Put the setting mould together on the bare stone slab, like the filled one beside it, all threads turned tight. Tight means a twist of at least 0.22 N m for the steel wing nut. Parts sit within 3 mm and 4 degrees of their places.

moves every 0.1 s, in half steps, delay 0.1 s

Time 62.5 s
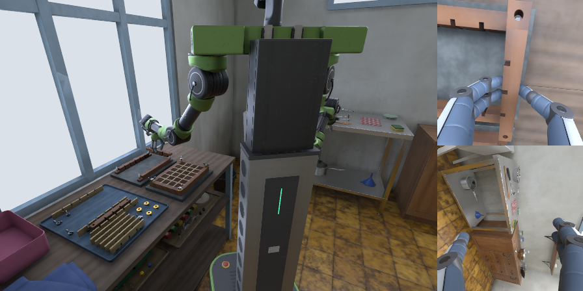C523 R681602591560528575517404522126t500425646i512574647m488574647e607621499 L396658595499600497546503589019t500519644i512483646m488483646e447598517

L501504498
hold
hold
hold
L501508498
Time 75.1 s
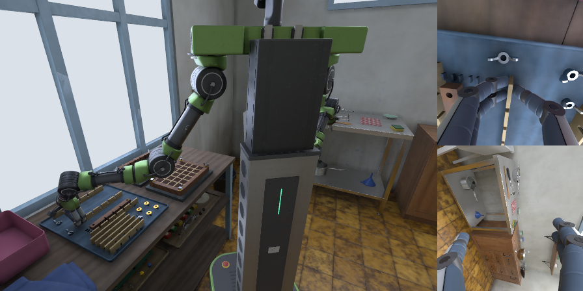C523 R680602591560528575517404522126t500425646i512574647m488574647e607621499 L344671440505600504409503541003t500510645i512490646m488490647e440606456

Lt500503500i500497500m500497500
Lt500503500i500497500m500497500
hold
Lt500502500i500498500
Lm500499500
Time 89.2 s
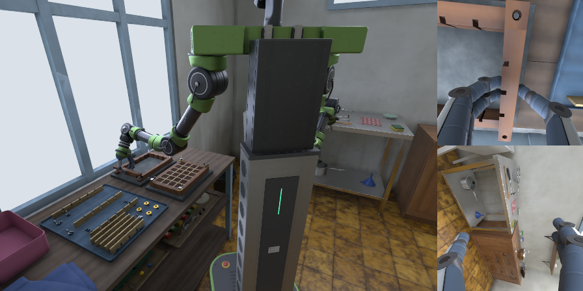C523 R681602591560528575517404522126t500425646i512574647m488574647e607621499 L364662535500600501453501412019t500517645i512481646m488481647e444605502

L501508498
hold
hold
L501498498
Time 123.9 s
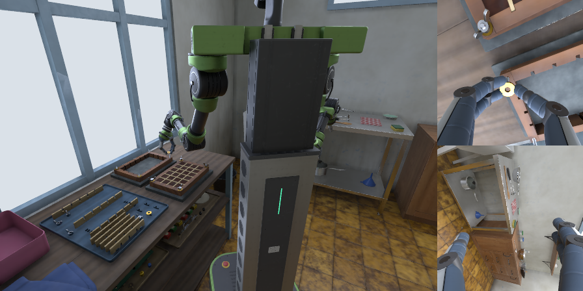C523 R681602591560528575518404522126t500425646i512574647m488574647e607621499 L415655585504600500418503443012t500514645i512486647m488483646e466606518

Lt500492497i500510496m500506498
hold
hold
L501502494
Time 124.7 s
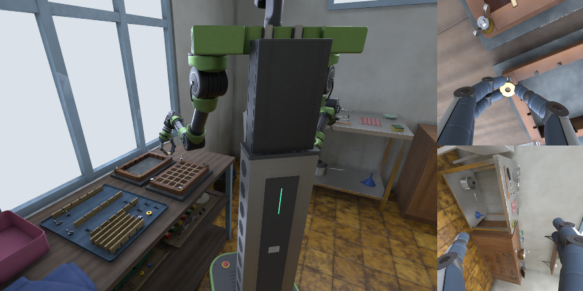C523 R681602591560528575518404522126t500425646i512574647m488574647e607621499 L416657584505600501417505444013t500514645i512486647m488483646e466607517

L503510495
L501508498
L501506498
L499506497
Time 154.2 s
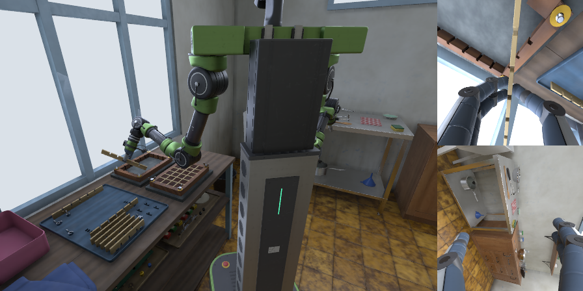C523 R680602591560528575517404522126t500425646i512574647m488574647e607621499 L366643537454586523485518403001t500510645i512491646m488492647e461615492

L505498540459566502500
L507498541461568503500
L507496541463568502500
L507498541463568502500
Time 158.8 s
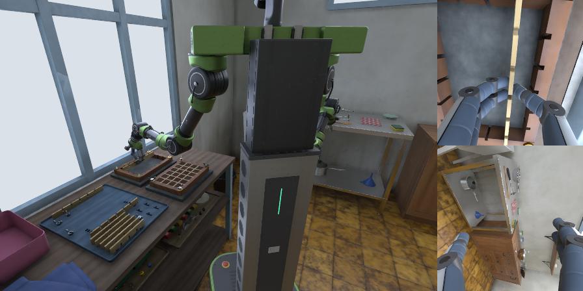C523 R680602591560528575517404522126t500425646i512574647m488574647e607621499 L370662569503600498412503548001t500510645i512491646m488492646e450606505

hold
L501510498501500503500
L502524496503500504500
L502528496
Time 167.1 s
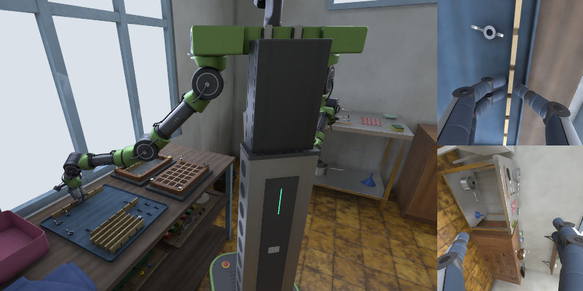C523 R680602591560528575517404522126t500425646i512574647m488574647e607621499 L324671479500600500411500545014t500516645i512485647m488485647e423595471

hold
Lt500496500i500504500m500505500
Li500505500
Lt500496500m500505500
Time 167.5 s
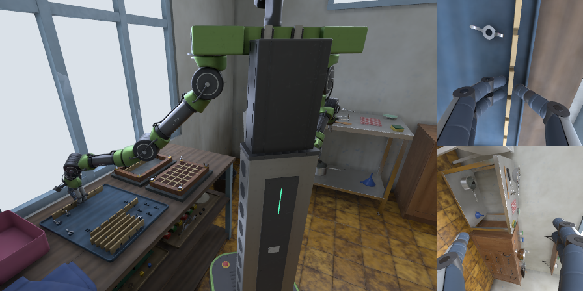C523 R680602591560528575517404522126t500425646i512574647m488574647e607621499 L323671478500600500411500545009t500514645i512487647m488488647e423595471

Lt500496500i500505500m500506500
Lt500496500i500505500m500506500
Lt500500501i500505500m500506500
Lt500498499i500502499m500503499
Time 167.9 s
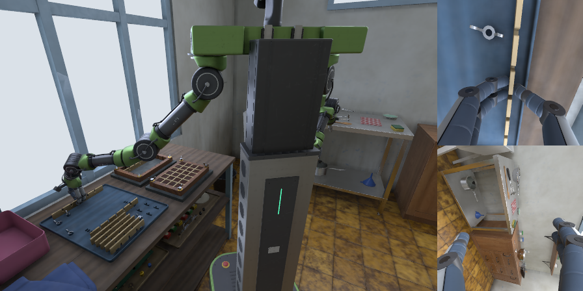C523 R680602591560528575517404522126t500425646i512574647m488574647e607621499 L323671478500600500411500545003t500512646i512491647m488492648e423595471

Lt500493497i500504498m500505497
Lt500488495i500506497m500507496
Lt500488495i500507497m500508496
Li500508496m500509496
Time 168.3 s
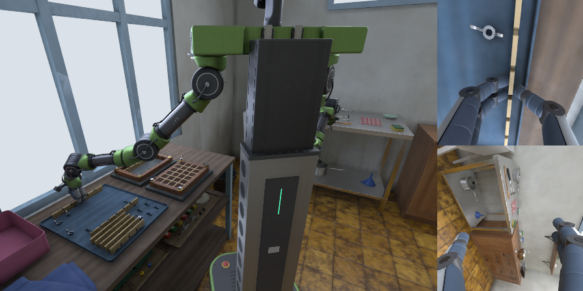C523 R680602591560528575517404522126t500425646i512574647m488574647e607621499 L323671479500600500411500545001t500510645i512492647m488492647e423595471

L503492499
L503488499
L503484499
L503484499
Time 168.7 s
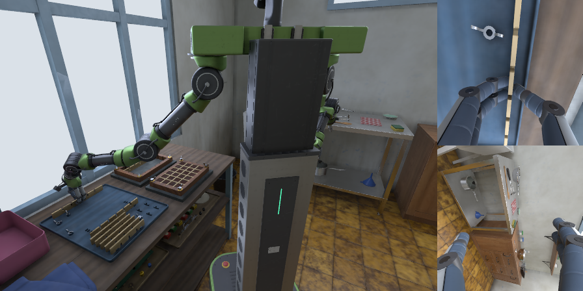C523 R680602591560528575517404522126t500425646i512574647m488574647e607621499 L323670479500600500411500545001t500510645i512492646m488492647e424595471

hold
L504492497
hold
hold
L501496498
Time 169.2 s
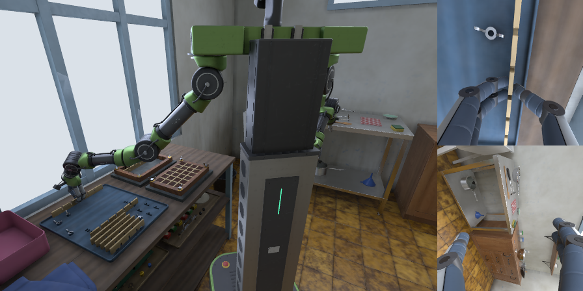C523 R680602591560528575517404522126t500425646i512574647m488574647e607621499 L324668478500600500411500545001t500510645i512492646m488492647e424596471

hold
L502490501500504500500
L506480505500512500500
L514456513499532506500
L523426525498558517500
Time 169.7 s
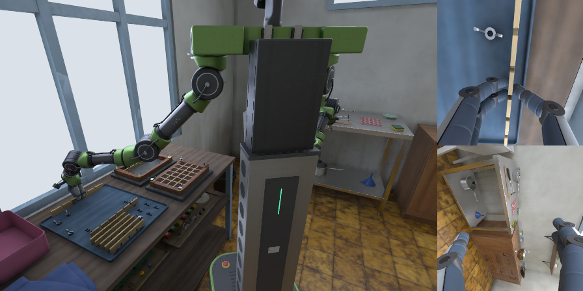C523 R680602591560528575517404522126t500425646i512574647m488574647e607621499 L324666479500600500414500551001t500510645i512492646m488492647e425596471

L530410535497576525500
L531414537496580527500
L529426536494578526500
L528436534492576525500
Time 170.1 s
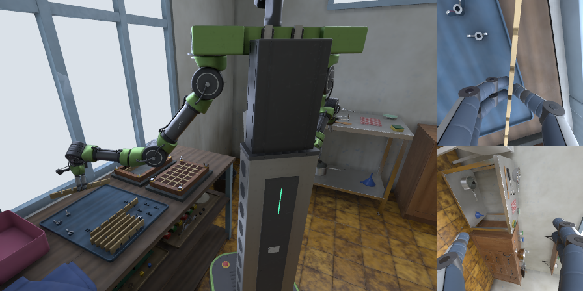C523 R680602591560528575517404522126t500425646i512574647m488574647e607621499 L328652485485599500444492582001t500510645i512492646m488492647e433603471

L526446533490574524500
L529462532487572522500
L526474533484572523500
L529482532482572522500
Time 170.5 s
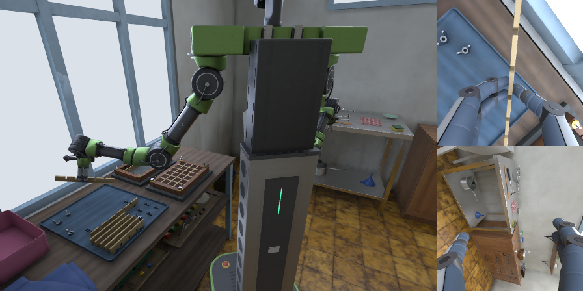C523 R680602591560528575517404522126t500425646i512574647m488574647e607621499 L332645491472596502484493598001t500510645i512492646m488492647e436606472

L526486533482572522500
L526490533480572523500
L526494533477570524500
L528498534475570523500
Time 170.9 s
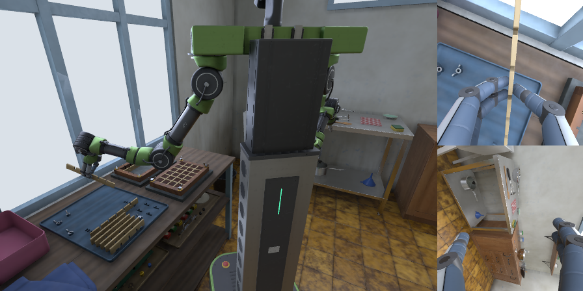C523 R680602591560528575517404522126t500425646i512574647m488574647e607621499 L336643497460591505525506597001t500510645i512492646m488492647e439607473

L529498532475568523500
L528498534472568524500
L527498531472566526500
L527500531470566525500
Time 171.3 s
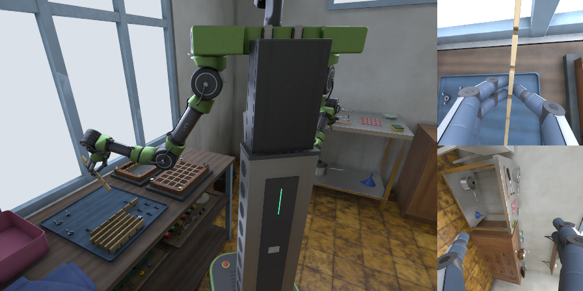C523 R680602591560528575517404522126t500425646i512574647m488574647e607621499 L340643503450586508557526578001t500510645i512492646m488492647e442609476

L531500537463576526500
L538500550450594529500
L544500560439608533500
L548498566432616534500
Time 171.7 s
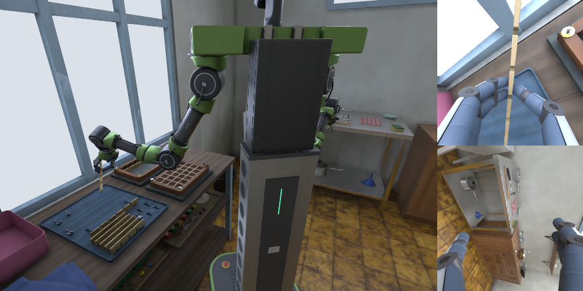C523 R680602591560528575517404522126t500425646i512574647m488574647e607621499 L345644511441580514579552532001t500510645i512492646m488492647e446611480

L551498568429618532500
L551498568425618530500
L549496569422618526500
L549498569421618521500
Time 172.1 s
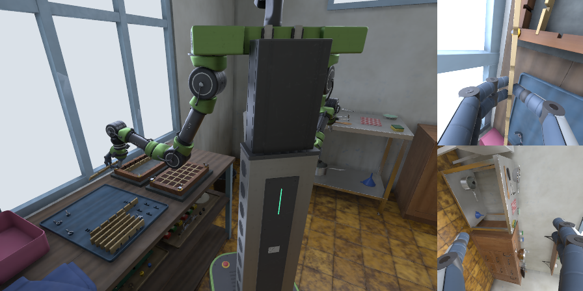C523 R680602591560528575517404522126t500425646i512574647m488574647e607621499 L353643522440577522563563455001t500510645i512492646m488492647e452613486

L543498561424608514500
L538498550436590508500
L529498541445574504500
L525498535453566501500
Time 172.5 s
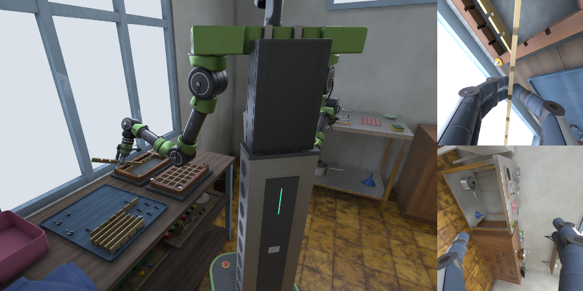C523 R680602591560528575517404522126t500425646i512574647m488574647e607621499 L360644532448582523521538410001t500510645i512492646m488492647e456613492

L523496534454562502500
L523496534457562501500
L523496534457564501500
L523498534460566500500
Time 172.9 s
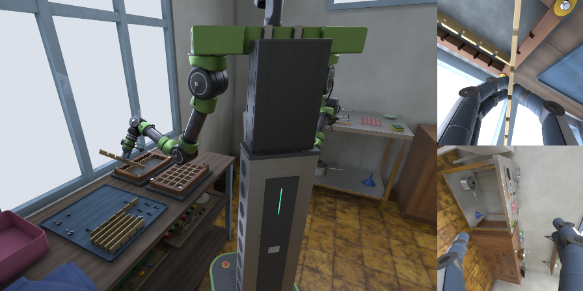C523 R680602591560528575517404522126t500425646i512574647m488574647e607621499 L363643538455588519485513402001t500510645i512492646m488492647e458613495

L523498534460566500500
L523498534462568501500
L523498534464568500500
L524498532464568500500
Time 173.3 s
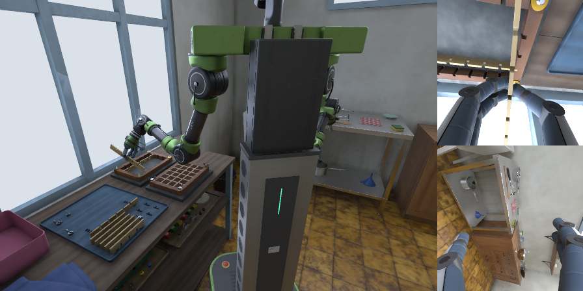C523 R681602591560528575517404522126t500425646i512574647m488574647e607621499 L367643544462591514449492414001t500510645i512492646m488492647e461614496

L523500534466570501500
L523504534469570500500
L523506534470572498500
L523508534470572497500
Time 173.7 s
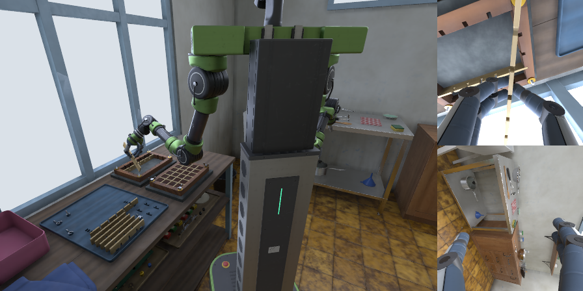C523 R681602591560528575518404522126t500425646i512574647m488574647e607621499 L371644550468594511420479444001t500510645i512492646m488492647e464615496

L523512531473572496500
L522518533476572495500
L523526531477572493500
L522530533477572493500
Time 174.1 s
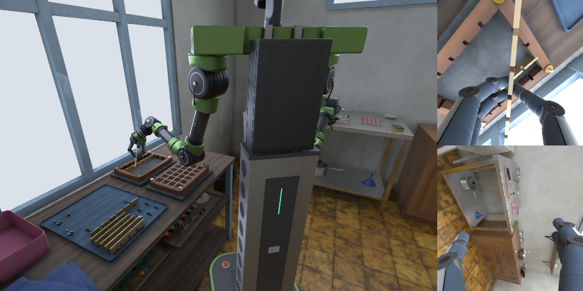C523 R681602591560528575518404522126t500425646i512574647m488574647e607621499 L375647556475596508404476485001t500510645i512492646m488492647e466616494

L523538534479576492500
L526548537483584494500
L525550535489580495500
L519540525496562498500
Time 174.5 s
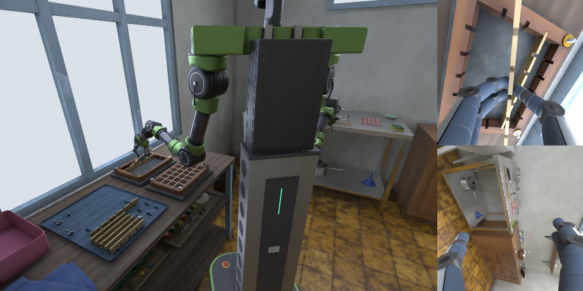C523 R681602591560528575518404522126t500425646i512574647m488574647e607621499 L379655562482598506407481532001t500510645i512492646m488492647e467617493

L511522514500538500500
L505510504
hold
hold
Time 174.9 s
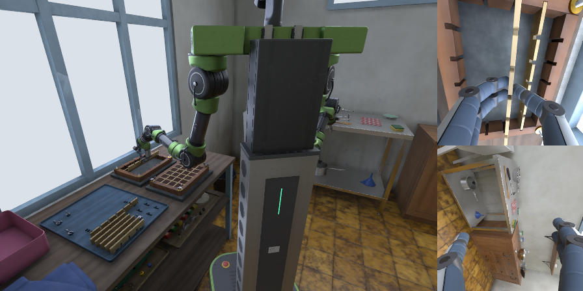C523 R681602591560528575518404522126t500425646i512574647m488574647e607621499 L380658564484598509414481547001t500510645i512492646m488492647e467617492

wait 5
L501500498
hold
hold
L498500499498502495500
L497500501497502492500
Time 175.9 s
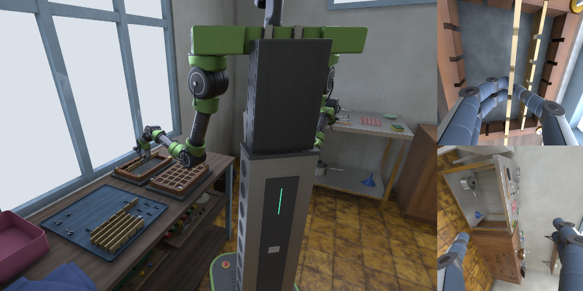C523 R681602591560528575518404522126t500425646i512574647m488574647e607621499 L381658564484598509413482547001t500510645i512492646m488492647e467617492

L497502501
L500506500500500496500
L502506496501498498500
L503504495501496498500
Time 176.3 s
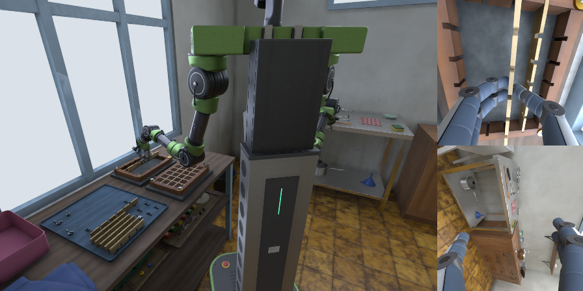C523 R680602591560528575517404522126t500425646i512574647m488574647e607621499 L380659564488599508413485547001t500510645i512492646m488492647e466616493

L504504493499498497500i500507497
L501502494498500495500
L498502495495502491500
L497504496493504488500
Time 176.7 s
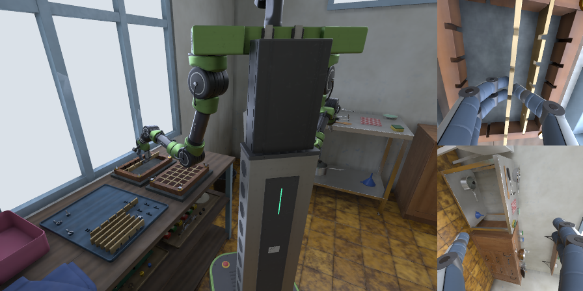C523 R681602591560528575518404522126t500425646i512574647m488574647e607621499 L380660564490599507412488547001t500510645i512492646m488492647e465616493

L496506500489504481500
L494506504486502475500
L493508505484500474500
L493508505487498476500
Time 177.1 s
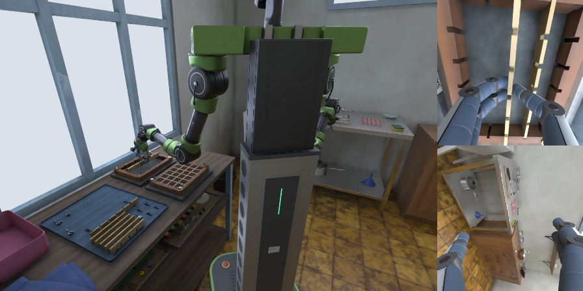C523 R681602591560528575518404522126t500425646i512574647m488574647e607621499 L380661564503600500413502548001t500510645i512491646m488492647e458612498

L495504502492500485500
L497500501
hold
hold
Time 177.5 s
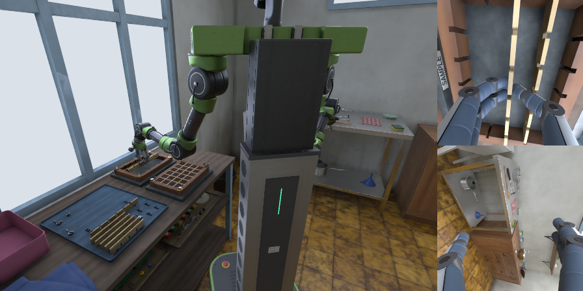C523 R680602591560528575517404522126t500425646i512574647m488574647e607621499 L379662564509599496413510548001t500510645i512491646m488492647e455610501

hold
hold
L501514498501500503500
L502526496
L502530496501500503500i500508497m500511495
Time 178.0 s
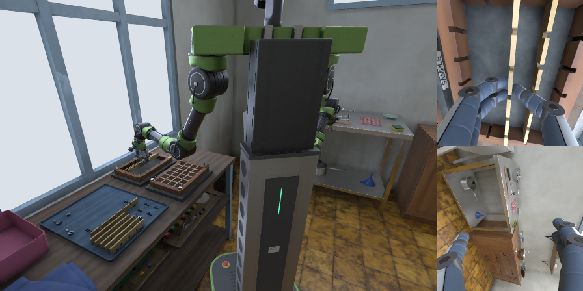C523 R681602591560528575518404522126t500425646i512574647m488574647e607621499 L379663564509600496413509548001t500510645i512491646m488492647e455610501

L501520498t500492497i500506498m500508497
Lt500497499i500502499m500503499
Lt500501500i500499500m500499500
Lt500502500i500498500m500498500
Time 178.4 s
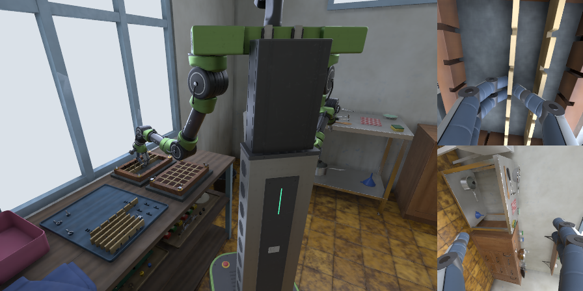C523 R680602591560528575517404522126t500425646i512574647m488574647e607621499 L379667564508600497413509548002t500510645i512490647m488491647e456611501

Lt500503500i500497500m500497500
Lt500504500i500496500m500496500
hold
Lm500496500
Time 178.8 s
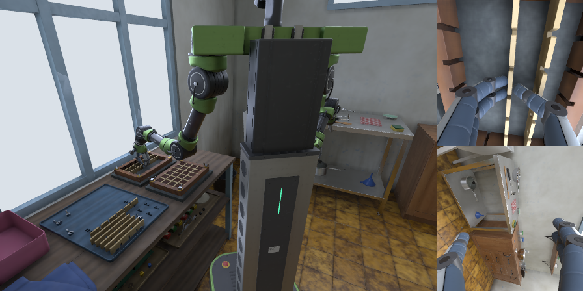C523 R681602591560528575517404522126t500425646i512574647m488574647e607621499 L379667564508600497413509548010t500514645i512486647m488487647e456611501

Lm500498499
hold
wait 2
L501486498
L501470494502496501500t500501500
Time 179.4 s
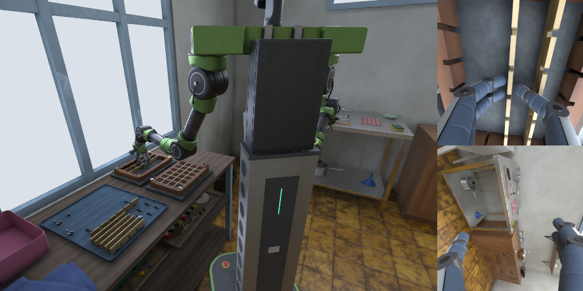C523 R680602591560528575517404522126t500425646i512574647m488574647e607621499 L379666564508600497413509548012t500515645i512486647m488485646e456611501

L503446486502480501500
L502430474500458500500
L503434457500428500500
L506450443501402503500
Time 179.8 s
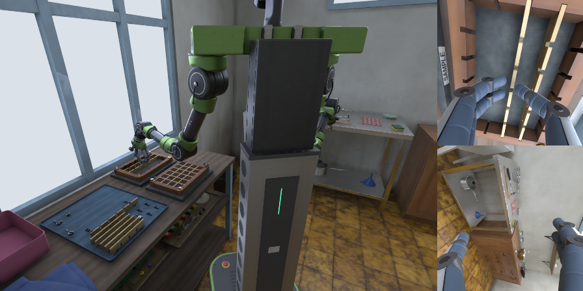C523 R681602591560528575517404522126t500425646i512574647m488574647e607621499 L379657561508600499405508530013t500516645i512486647m488485646e456611500

L508472430510380507500
L507486423518368513500
L506494429522380515500
L505498440522400513500
